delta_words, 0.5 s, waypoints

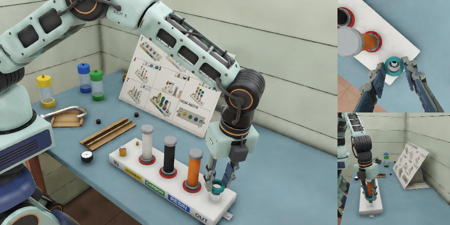R 148 529 544, -4 99 14, 96 0 28, 36. Base. Camera 1471, 2 52 85, 100 -4 0

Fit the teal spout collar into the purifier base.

R down 8 tipaway 0 close 3
